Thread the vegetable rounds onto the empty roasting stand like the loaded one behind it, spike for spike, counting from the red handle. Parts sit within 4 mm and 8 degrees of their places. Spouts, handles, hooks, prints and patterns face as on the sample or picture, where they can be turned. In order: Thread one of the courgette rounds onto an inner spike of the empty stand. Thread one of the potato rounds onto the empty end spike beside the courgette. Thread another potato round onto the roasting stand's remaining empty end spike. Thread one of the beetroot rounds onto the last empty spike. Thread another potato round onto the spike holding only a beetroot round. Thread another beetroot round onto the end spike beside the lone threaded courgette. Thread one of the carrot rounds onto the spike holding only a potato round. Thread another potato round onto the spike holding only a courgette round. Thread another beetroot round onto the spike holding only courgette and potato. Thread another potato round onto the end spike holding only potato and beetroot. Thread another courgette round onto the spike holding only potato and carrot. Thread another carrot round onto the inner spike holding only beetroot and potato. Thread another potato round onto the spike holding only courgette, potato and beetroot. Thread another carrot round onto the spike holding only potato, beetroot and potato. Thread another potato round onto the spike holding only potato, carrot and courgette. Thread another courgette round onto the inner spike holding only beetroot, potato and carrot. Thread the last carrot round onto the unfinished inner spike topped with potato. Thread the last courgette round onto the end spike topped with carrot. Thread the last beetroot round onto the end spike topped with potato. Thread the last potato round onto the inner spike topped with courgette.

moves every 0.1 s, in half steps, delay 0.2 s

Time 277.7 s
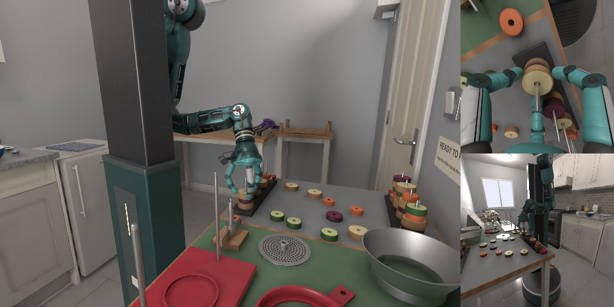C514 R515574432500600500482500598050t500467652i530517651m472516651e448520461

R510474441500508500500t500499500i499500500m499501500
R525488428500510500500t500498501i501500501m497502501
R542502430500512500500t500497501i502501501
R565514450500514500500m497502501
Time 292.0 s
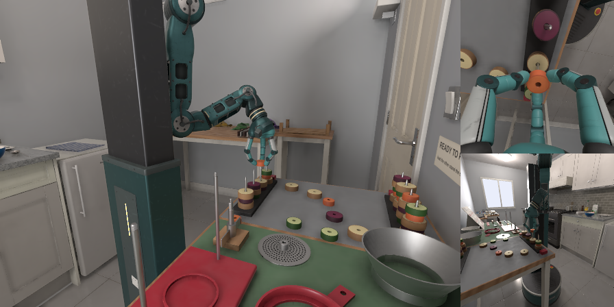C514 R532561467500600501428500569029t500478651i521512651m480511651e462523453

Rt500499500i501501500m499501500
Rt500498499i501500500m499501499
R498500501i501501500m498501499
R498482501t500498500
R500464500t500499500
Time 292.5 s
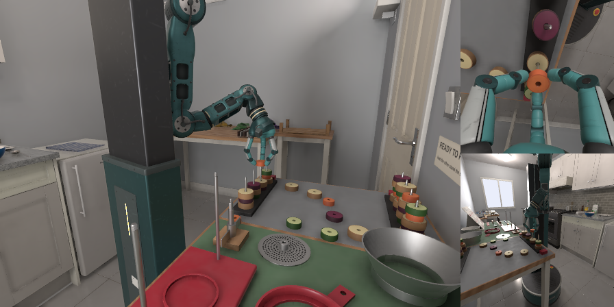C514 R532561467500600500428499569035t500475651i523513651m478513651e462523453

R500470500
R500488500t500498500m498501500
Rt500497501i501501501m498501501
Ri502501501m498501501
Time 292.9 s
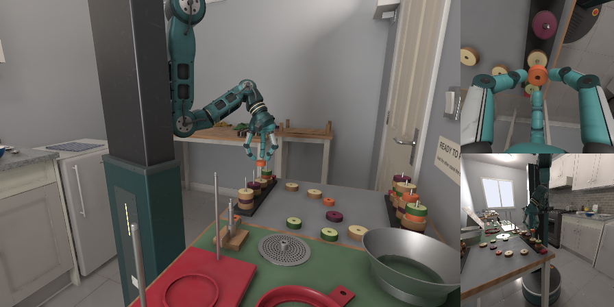C514 R531556467500600500428499569037t500474651i524514651m477513651e463523454

Rt500500501i500500501m500500501
R500500500t500506501i494497501m506497501
Rt500510500i490494500m509495500
Rt500511500i490494500m510494500
Rt500505498i492496497m507496497
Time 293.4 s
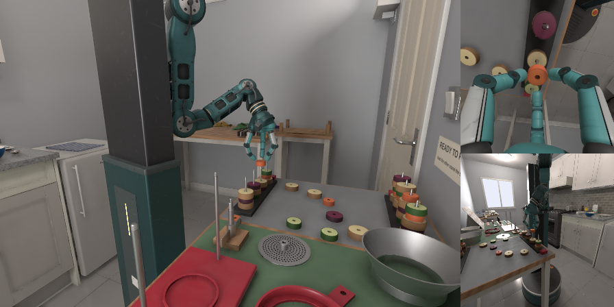C514 R531556467500600500428499569031t500476652i521512653m479512653e463523454

Rt500501500i498499500m501499500
Rt500501500i497498499m502499499
Rt500509497i488493495m511493495
Rt500500501i499500501m500500501
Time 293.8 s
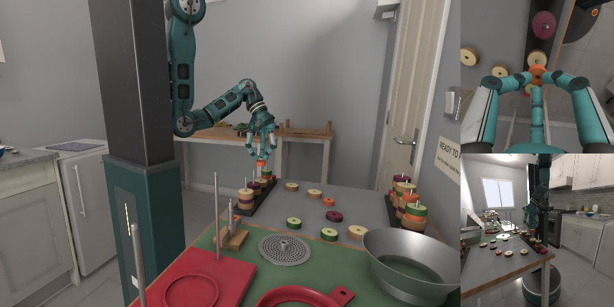C514 R531556467500600500428499569019t500482652i515508652m485509652e463523454

Rt500502499i497498499m502499499
R500502500t500507497i492496495m508496496
R500510500t500499501i504502501m498501502
R500522500499500498500
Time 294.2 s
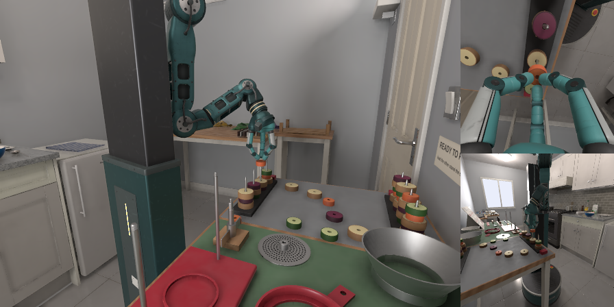C514 R531556467500600500428499569007t500486650i508505650m490506650e463523454

R500534500
R500546500i505503503m495503502
R497564500t500495503i506503504m495503503
R497572500i507504505m494504504
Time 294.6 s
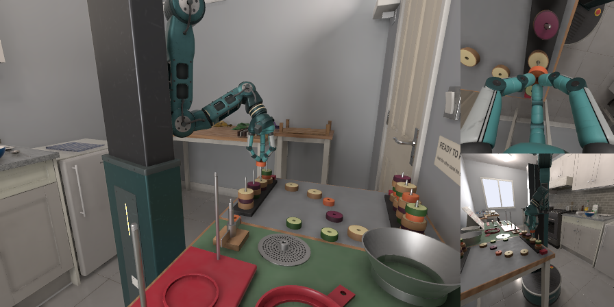C514 R532561467501600500428501569007t500487650i509505649m490506650e462523453

R500572500t500494503i508504505m493504504
R500568500t500493503i509505505m492505504
R498556501t500492504i510505506m491505505
R498544501i510506506m491505505
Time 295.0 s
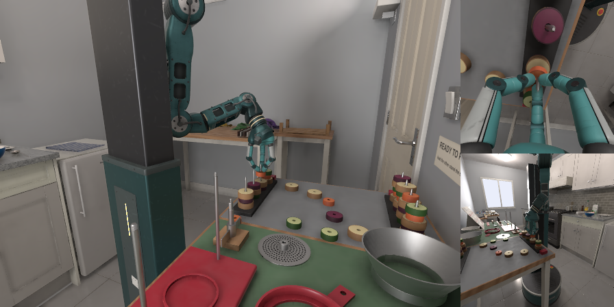C514 R532570467501600500428501569007t500487651i510506650m490506650e460522452

R500534500t500491504i511506506m490506505
Rt500491504i512507506m490506505
Rt500490504i512507506m489506505
Ri513508506
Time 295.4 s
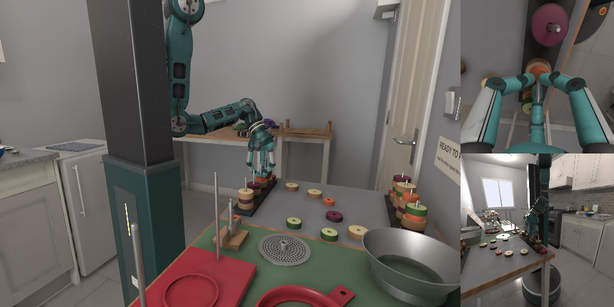C514 R532572467502600500428501569009t500487651i510506651m489506651e459522452

Rt500489505m488507506
R498528501t500488505i515508507
R498532501i515509507m487508506
Rt500487505i516509507m486508506
Ri517510507
Rt500486506m485509507
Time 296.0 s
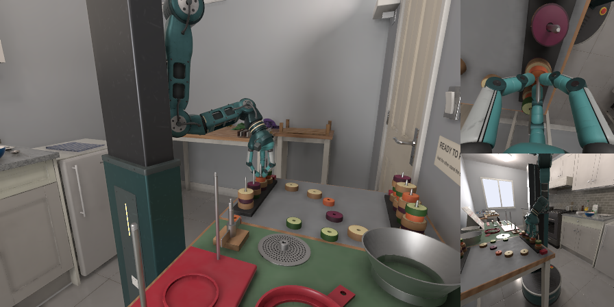C514 R532572467502600500428501569009t500487651i511506651m489506651e460522452

Rt500485506i518511508
R497530500t500482505i521512507m481511506
R497512500t500475504i528516506m475514505
R497490500t500468503i535520504m469518504
R499470498t500488498i540523501m465520501
R505454493t500495497i520512497m489506497
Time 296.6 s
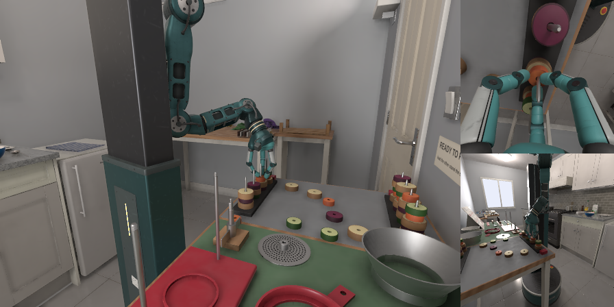C514 R532572467501600500428501569038t500467656i519511653m476514655e460523452

R518450474500498500500t500502498i498499497m502499497
R538458455i488493498m509495498
R567482440500496500500m507496499
R589508437500496500500i493496500
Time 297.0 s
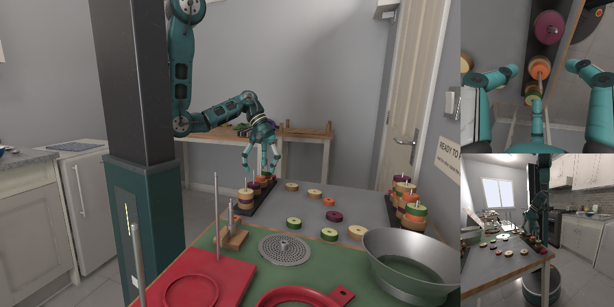C514 R534563464500600500427500569076t500459653i544526653m460523653e463523454

R603526449500496500500
R608534466499496498500
R609540486499496498500
R608546503499496498500
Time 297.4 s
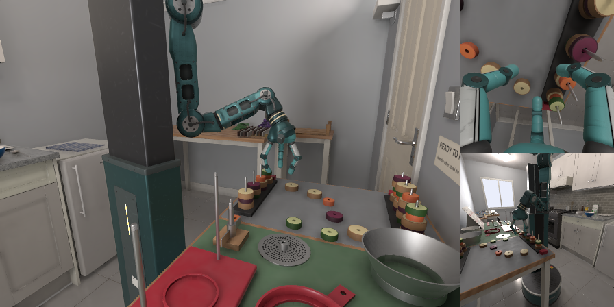C514 R552565453499600501426499567065t500459653i535520653m464521652e478523458

R601552519499496498500
R587556528499496498500
R555552524
R526542515
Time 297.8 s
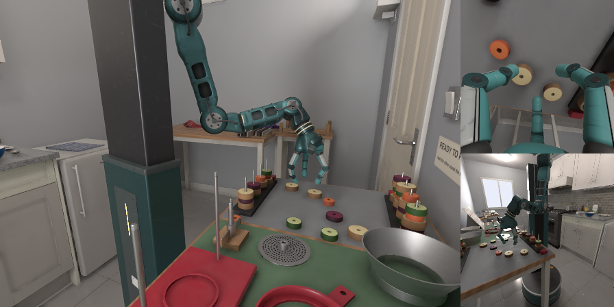C514 R573575453499600500424499565065t500459653i535520653m465520652e497519459

R505526506
hold
hold
hold
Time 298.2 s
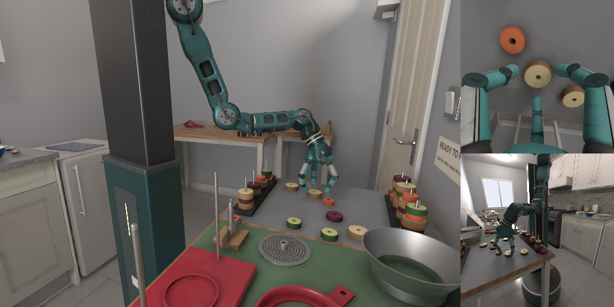C514 R579582456500600500423500564065t500459653i535520653m465520652e500518460

hold
hold
R500514503t500506500i495497500m504498500
R498524501
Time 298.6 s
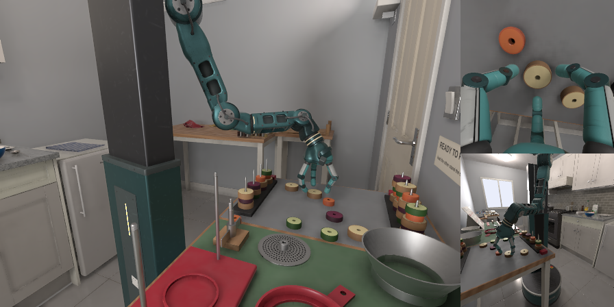C514 R579582456500600500423500564065t500459653i535520653m465520652e500518460

R500524500t500506500m504498500
R500514500502500499500t500506500i495497500m504498500
Rt500506500i495497500m504498500
Rt500506500i495497500m504498500
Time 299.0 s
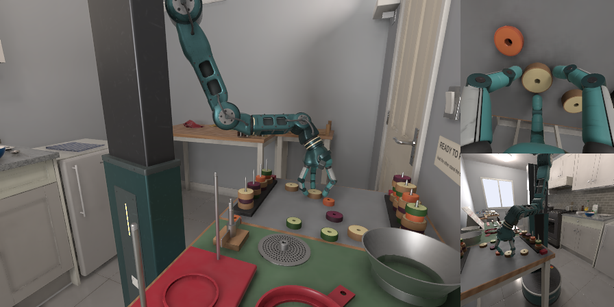C514 R579586456500600500423500564054t500466653i530518653m468518652e500518460

Rt500501499i500500499m504498500
Ri500500499m504498500
Rm504498500
R500498500t500506498i494496498m504498498
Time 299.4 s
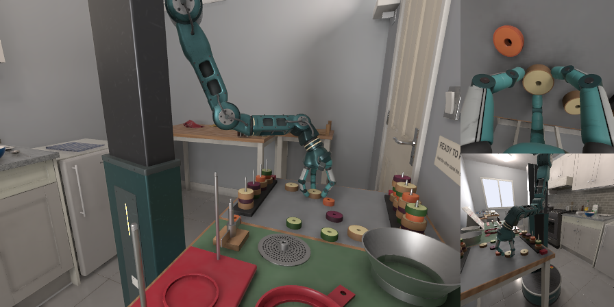C514 R579586456500600500423500564048t500469653i529517653m472516652e500518460

R499482498t500515495i482490493m514492494
R493464498500502500500t500523491i473484487m524486487
R473446496500508500500t500524490i471483485m527484486
R448436494500514500500
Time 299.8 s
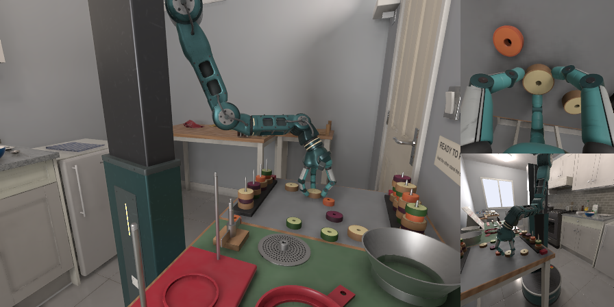C514 R578583456500600500424500564044t500470652i527516652m474515652e499519460

R425434493500520500500m524486488
R414438492498526501500i471483485m521488489
R408444491500528503500i471482485m519489490
R406448491501528502500
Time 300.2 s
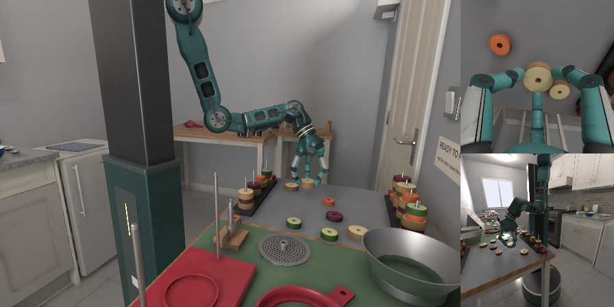C514 R565570454501600500433501574041t500470652i528516652m479512650e487522459

R404452490501528502500i471481485
R403454488500528503500i471481485
R402456489500528503500i471481485
R402460489498528501500i471480485
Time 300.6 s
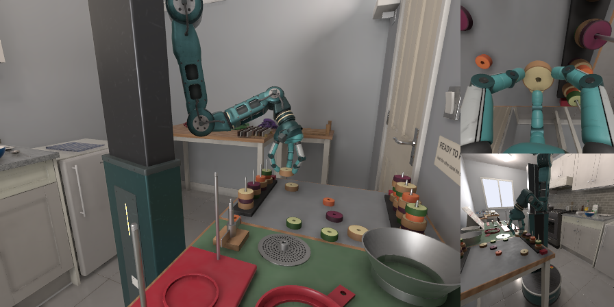C514 R548560453501600501447500585041t500470652i528516652m479512650e474523458

R410472490498526501500i472480485
R424488491500522503500i472480485m518490491
R451506495501516502500i472479485
R476518497i472479484
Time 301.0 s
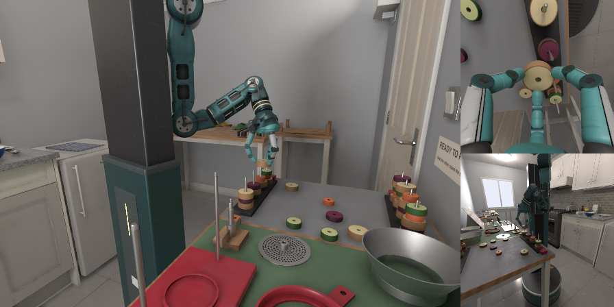C514 R529553450501600500463500593041t500470652i529516652m479512650e461523455

R493516498t501524490i472479484
Rt501524490i472478484
Rt501524490i473478484m518490491
Rt501524490i473478484m518490491
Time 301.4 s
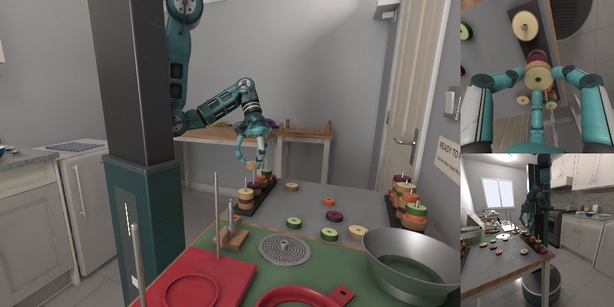C514 R523556450501600500468500595041t500470652i528516652m479512650e457522454

R501500502t501524490i473478484m518491491
R505502503498502501500t501524490i473478484
R507504505t501524490i473478484m517491492
R505506503t501524490i473477484m517491492
R503506500t501524490i473477484m517491492
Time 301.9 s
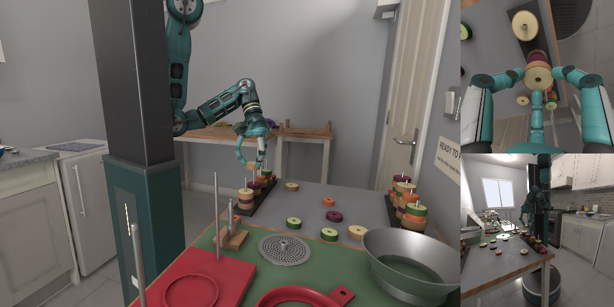C514 R524556450500600500469500595042t500470652i528516652m479512650e459523454

R500516500t501524490i473477484m517491492
R500524500t501524489i473477483m516492492
R498518501t501524489i473477483m516492492
R500512500t501524490i473477484m516492493
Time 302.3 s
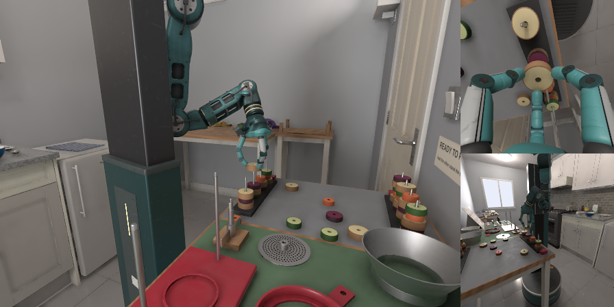C514 R525559450500600500469500595042t500470652i528516652m479512650e458522454

Rt501524490i474477484m516492493
Rt501524490i474476484m515492493
Rt501519493i479482489m512494495
R500504500t500506498i493493498m504498499
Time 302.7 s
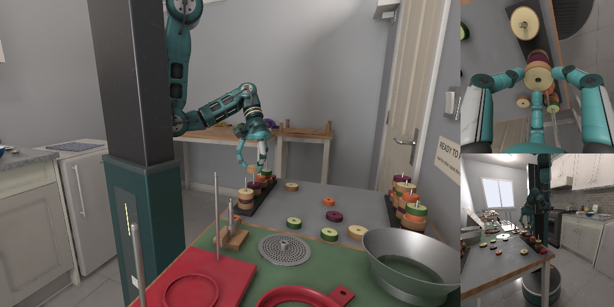C514 R525559450500600500469500595042t500470652i528516652m479512650e458522454

R500500500t500499500i500500501m499500500
R500500500t500499500i501500500
Rt500499500i501501500m498501500
Rt500498500i501501500m498501500
R497498500t500496500i503502500m496502500
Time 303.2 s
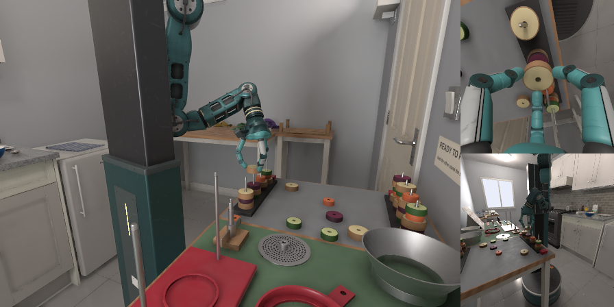C514 R525559450500600500469500595047t500468652i531518652m477513651e458522454

R496486498
R493476498i502501500m495503501
R495480497i499500500m495503501
hold
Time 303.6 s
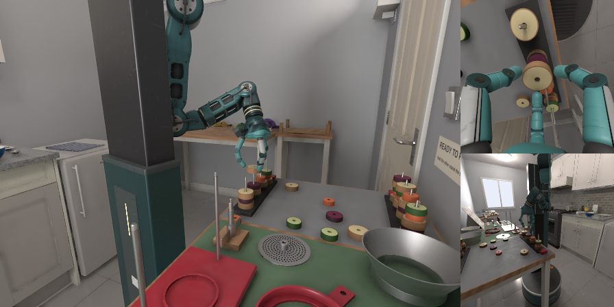C514 R524557450500600500469500595053t500464652i533519653m474515651e458522454

R500498500m497502501
hold
Rt500503500i498499500m501499501
Rt500508500i493496500m507496500
Rt500512500i490494500m510494500
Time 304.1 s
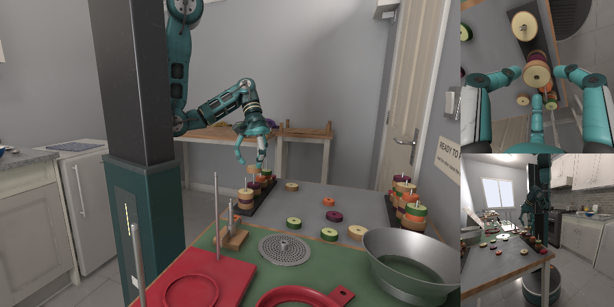C514 R523556450500600500469500595054t500465652i531518652m470517652e458522454

Rt500511500i490494500m509495500
Rt500505499i493496498m507496498
Rt500501500i499499500m501499500
R500502500t500502499i497498499m503498499
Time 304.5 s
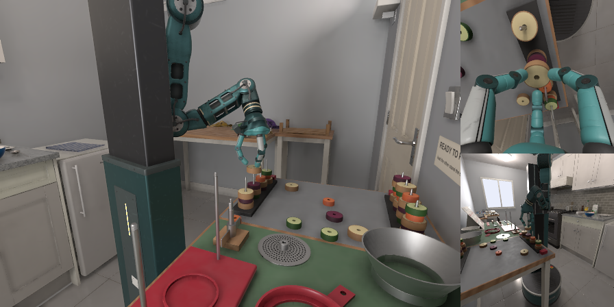C514 R523556450500600500469500595032t500476652i522513652m479512652e458522454

R500512500t500510496i488493495m511494495
R500524500t500501500i499500500m501500500
R500536500t500502500i497498499m503498499
R500546500t500494503i506504504m494503504
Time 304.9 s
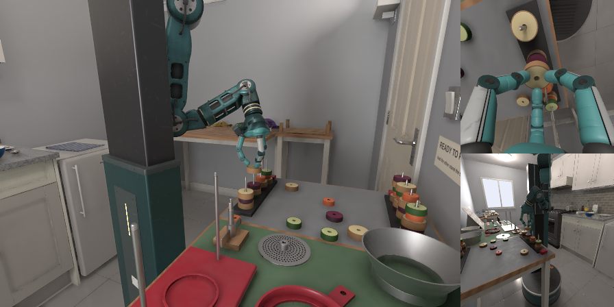C514 R524558450500600500469500595017t500482650i514508649m486508649e457522454

R500556500i507504504m493504504
R500554500t500492504i508505505m492505505
R498546501i509505504m491505504
R498536501t500493503i509505504m492505504
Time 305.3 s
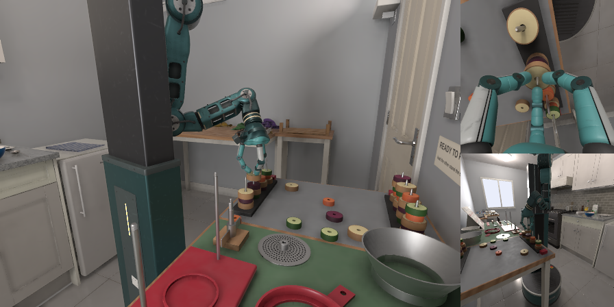C514 R524566450500600500469500595021t500480651i516509650m484509651e455522454

R497524500t500494502i508505504m492504503
Ri508505504
R498522501m492505503
Rt500493502i509505504m491505503
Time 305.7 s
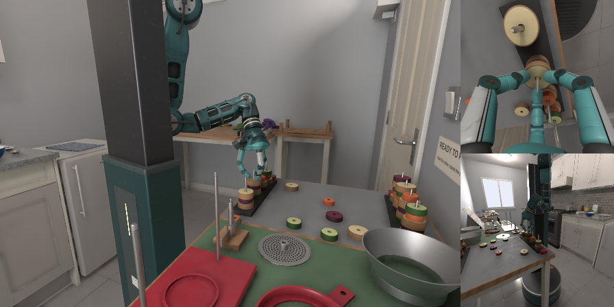C514 R524568450501600499469501595025t500479652i518510651m482510652e455522454

R498520501t500490502i512507504m488507503
R498506501t500483503i518511504m482510503
R498488501t500478502i523513503m478513502
R500470500t500489500i523513502m484509501
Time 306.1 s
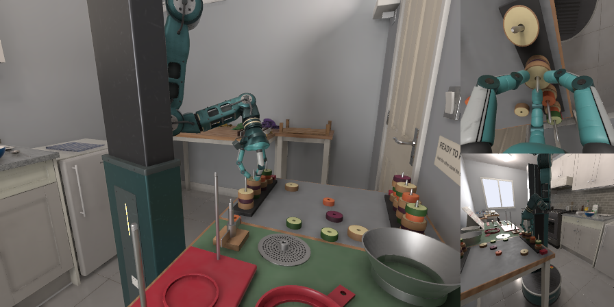C514 R524568450500600500469500595036t500472653i520512652m477513653e455522454

R499454496500502500500t500501499i508504500m499500499
R493444485500512500500t500506499i495497499m507496499
R486444475500524500500t500505499i490494498
R483460465500532500500t500503499m505497499
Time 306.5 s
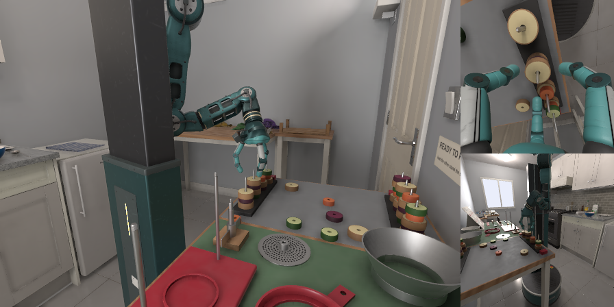C514 R523560449500600500472500596064t500463653i538522654m466520653e456522454

R483480459500536500500
R482498457500538500500
R482506457500538500500
R479512457498538501500
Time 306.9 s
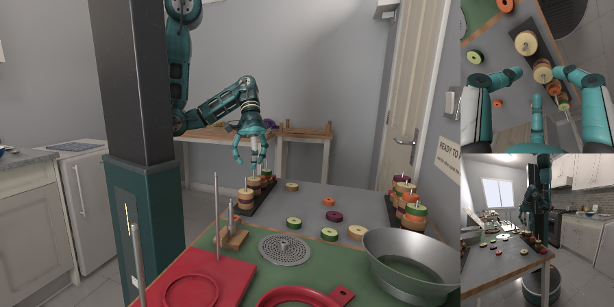C514 R520554441501600500497500600052t500466652i530517652m470517652e458522457

R479516457498538501500
R481520456498538501500
R482524457500538500500
R482526457500538500500
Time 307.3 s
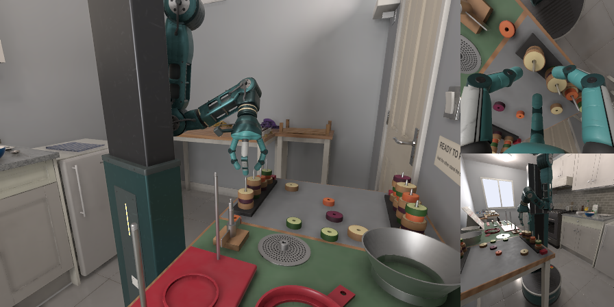C514 R515557432500600500524500597052t500466652i530517652m470517652e459522459

R482526457498538501500
R482528457498538501500
R482532457498538501500
R481538459500538500500
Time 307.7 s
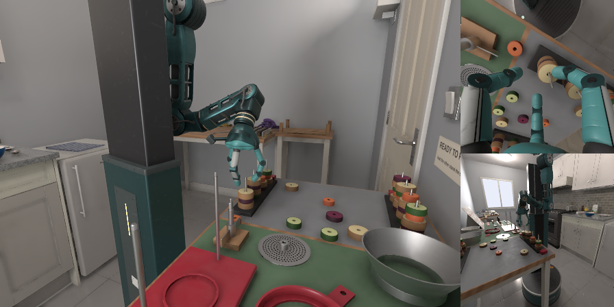C514 R512563423500600500549500587052t500466652i530517652m470517652e461523461

R481546459500538500500
R483558462497536500500
R486566468497530500500
R490558479500518500500
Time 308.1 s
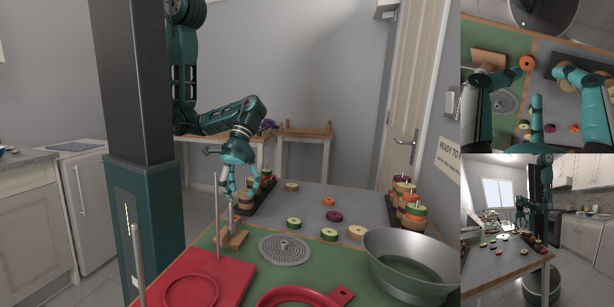C514 R508572415500600500571500571052t500466652i530517652m470517652e464523461

R495544491
R500524497
hold
hold
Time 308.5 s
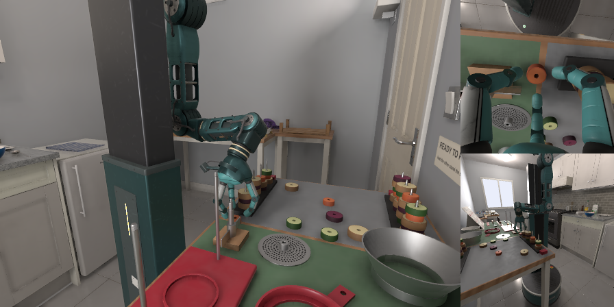C514 R506582412500600501576500565052t500466652i530517652m470517652e466523461

hold
R498514501t500505500i496498500m504498500
R498526501498502501500
R498524501i496498500m504498500
R500514500t500505500i496498500m504498500
